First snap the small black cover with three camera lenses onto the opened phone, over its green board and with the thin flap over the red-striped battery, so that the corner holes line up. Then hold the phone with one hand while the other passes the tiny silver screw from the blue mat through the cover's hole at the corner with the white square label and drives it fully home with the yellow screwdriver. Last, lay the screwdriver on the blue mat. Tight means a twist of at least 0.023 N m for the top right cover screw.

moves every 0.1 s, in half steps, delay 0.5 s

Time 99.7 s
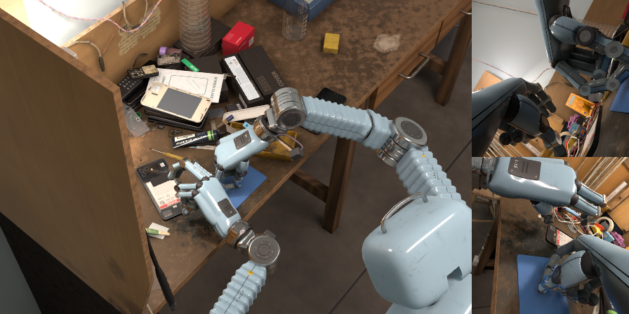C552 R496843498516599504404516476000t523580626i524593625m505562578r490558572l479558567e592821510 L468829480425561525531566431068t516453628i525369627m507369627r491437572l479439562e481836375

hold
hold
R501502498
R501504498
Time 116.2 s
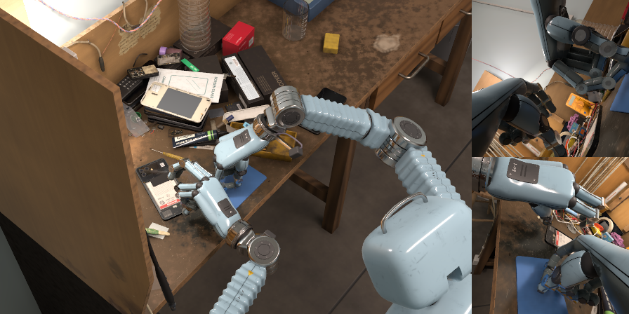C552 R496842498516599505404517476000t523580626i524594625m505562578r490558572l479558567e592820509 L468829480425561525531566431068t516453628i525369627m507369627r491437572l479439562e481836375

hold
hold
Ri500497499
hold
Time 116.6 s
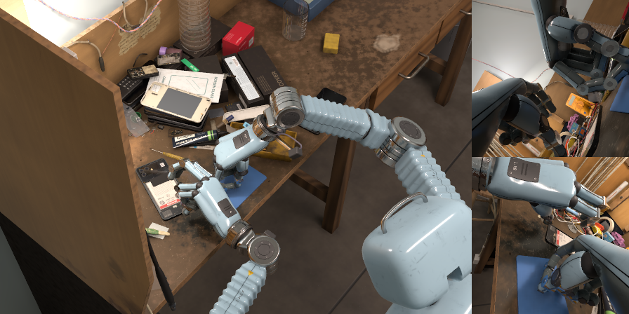C552 R496842498517598505405518476000t523581626i524593625m505562578r490558572l479558567e591820509 L468829481425561525531566431068t516453628i525369627m507369627r491437572l479439562e481836375

hold
hold
hold
hold
hold
Ri499497499
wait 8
R501500498
R503502500
hold
hold
R500500500
R500502500
hold
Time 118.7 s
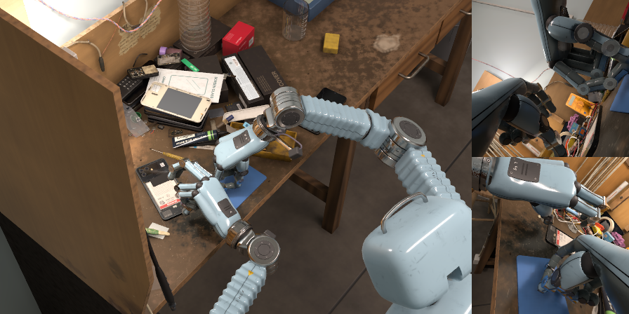C552 R496842498517598505405518476000t523581626i523593624m505562578r490558572l479558567e591820509 L468829481425561525531566431068t516453628i525369627m507369627r491437572l479439562e481836375

R501502498
hold
R500502500
hold
hold
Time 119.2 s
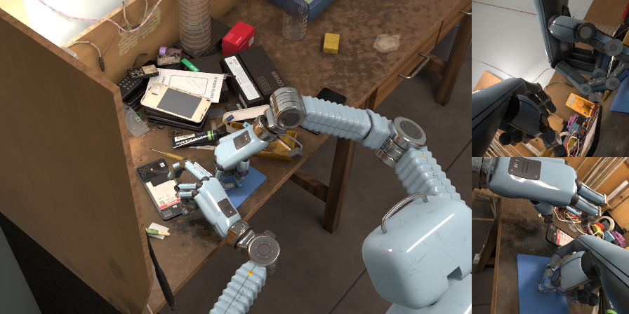C552 R496843498517598505405518476000t523581626i523593624m505562578r490558572l479558567e592821509 L468829481425561525531566431068t516453628i525369627m507369627r491437572l479439562e481836375

hold
hold
R500500500
R500498500
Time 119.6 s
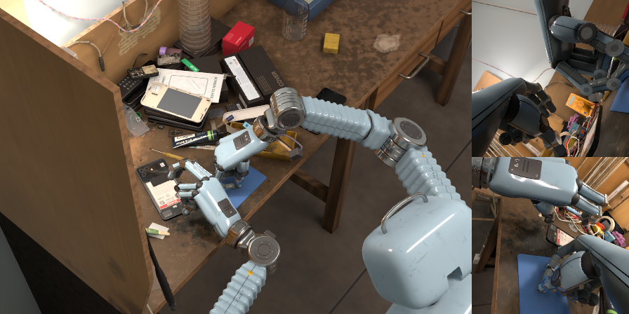C552 R496843498517598505405517476000t523580626i523593624m505562578r490558572l479558567e592821509 L469829480425561525531566431068t516453628i525369627m507369627r491437572l479439562e481836375

hold
R501496498
hold
R501496498
R500496500
hold
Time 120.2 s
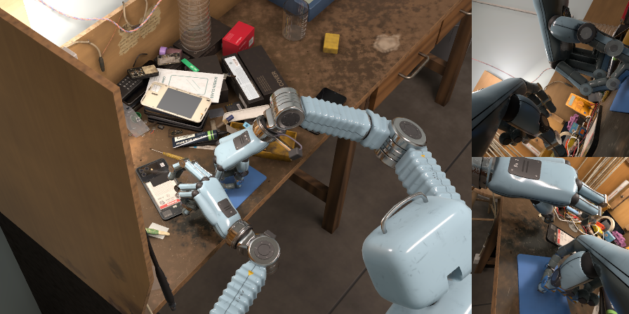C552 R496843498517598505405518476000t523580626i523593624m505562578r490558572l479558567e592821509 L468830481425561525531566431068t516453628i525369627m507369627r491437572l479439562e481836375

hold
hold
hold
R503500500
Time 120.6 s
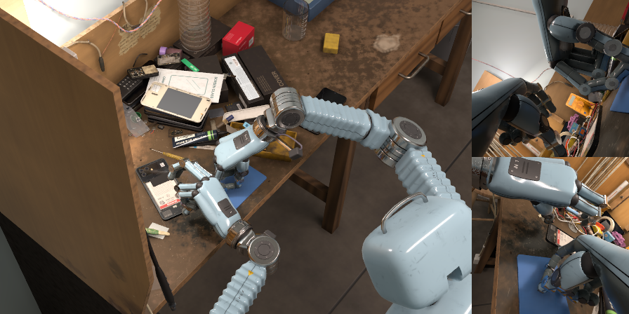C552 R496842498517598505405518476000t523580626i523593624m505562578r490558572l479558567e592821509 L468829481425561525531566431068t516453628i525369627m507369627r491437572l479439562e481836374

R503502500
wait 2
R500500500
R500502500
hold
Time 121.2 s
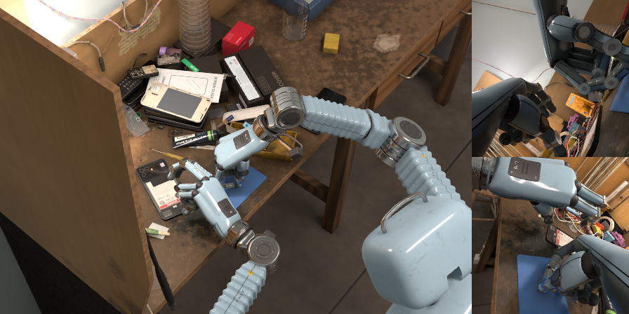C552 R497842498517598505405518476000t523580626i523593624m505562578r490558572l479558567e592820509 L468829480425561525531566431068t516453628i525369627m507369627r491437572l479439562e481836374

R501502498
hold
hold
Rt501500500
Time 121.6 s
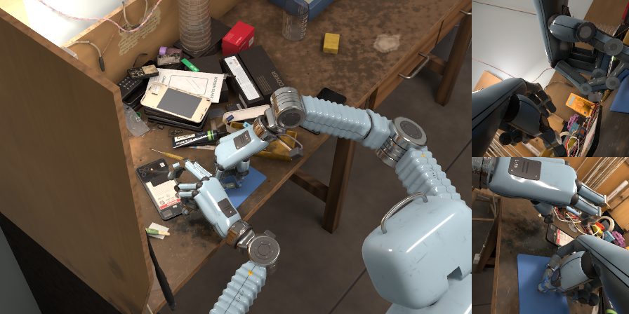C552 R497843498517598505405518476000t523580626i523593624m505562578r490558572l479558567e592821509 L468829481425561525531566431068t516453628i525369627m507369627r491437572l479439562e481836375

Rt500502500
hold
Ri500497499
Rt500505498
Rt501506498
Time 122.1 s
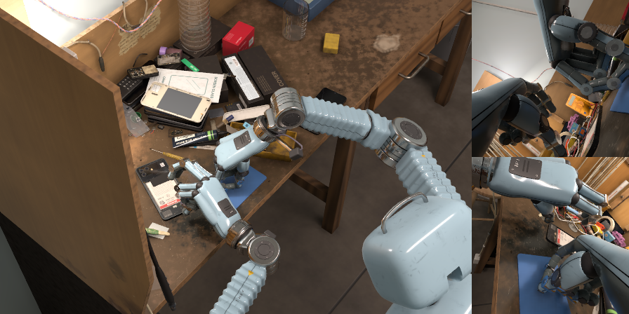C552 R497843498517598505405517476000t523581626i523593624m505562578r490558572l479558567e592821509 L468829481425561525531566431068t516453628i525369627m507369627r491437572l479439562e481836375

hold
Rt500504499
Rt500506498
Rt500505498
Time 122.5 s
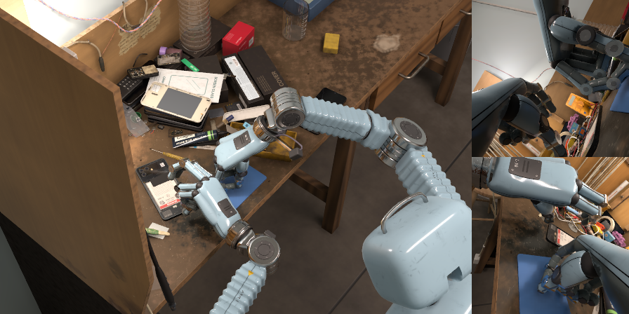C552 R496843498517598505405517476000t523580626i523593624m505562578r490558572l479558567e592821509 L468829480425561525531566431068t516453628i525369627m507369627r491437572l479439562e481836374

Rt500504499
Rt501505498
L500500500
Rt501506498i499495498
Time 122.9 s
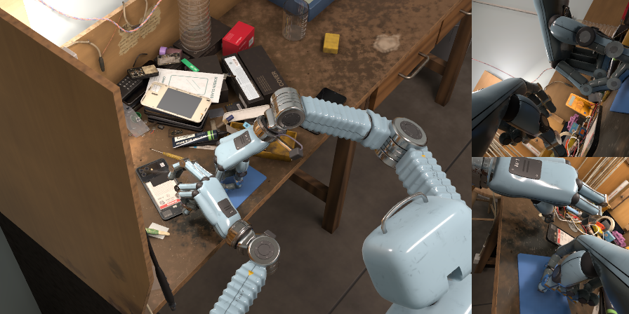C552 R497843498517598505405518476000t523581626i524593625m505562578r490558572l479558567e592821509 L469829481425561525531566431068t516453628i525369627m507369627r491437572l479439562e481836375

hold
Rt500506498
hold
hold
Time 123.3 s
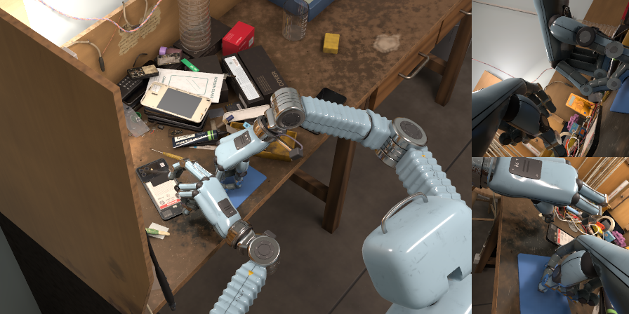C552 R497843498517598505405518476000t523581626i524594625m505562578r490558572l479558567e592821509 L469829481425561525531566431068t516453628i525369627m507369627r491437572l479439562e481836375

hold
hold
hold
hold
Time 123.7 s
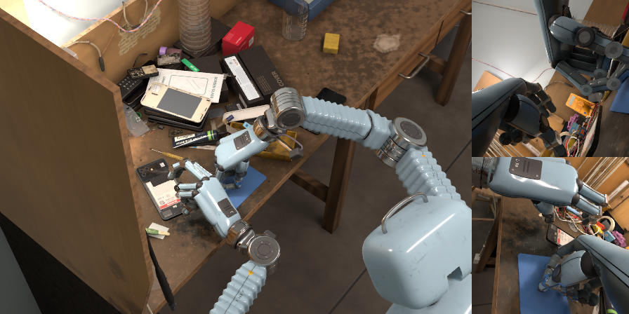C552 R497843498517598505405518476000t524582626i524594624m505562578r490558572l479558567e592821509 L468829481425561525531566431068t516453628i525369627m507369627r491437572l479439562e481836375

R500500500
R500498500
R500496500
Rt501506498
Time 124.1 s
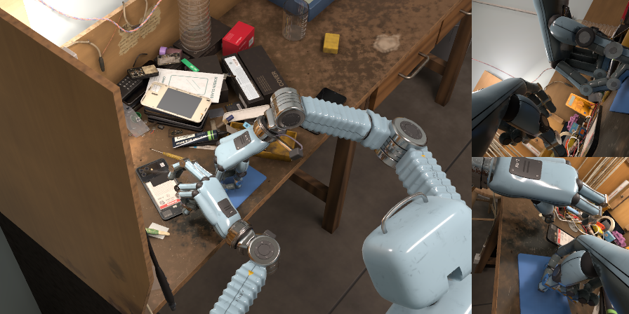C552 R497843498517598505405518476000t523582626i524594624m505562578r490558572l479558567e592821509 L469830481425561525531566431068t516453628i525369627m507369627r491437572l479439562e481836375

R501496498
R501494498
Rt500505498
R500498500
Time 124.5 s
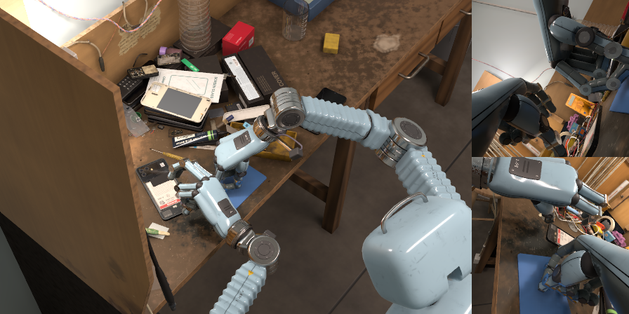C552 R497843498517598505405518476000t523582626i524594624m505562578r490558572l479558567e592821509 L468830481425561525531566431068t516453628i525369627m507369627r491437572l479439562e481836375

Rt500506498
Rt501507497
Rt501508497i499492497
R501496498499496502500
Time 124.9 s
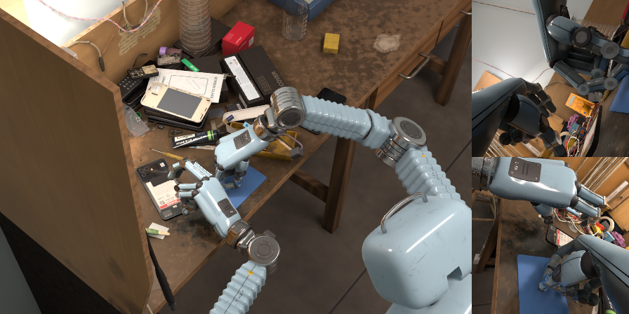C552 R497842498517598505405517476000t524583626i524594624m505562578r490558572l479558567e592820509 L468830481425561525531566431068t516453628i525369627m507369627r491437572l479439562e481836375

R503494500498492506500t500505498
R503492500498490509500t501506498
R502492501498490509500t501507497i499492496
R501492498497492507500t501508497
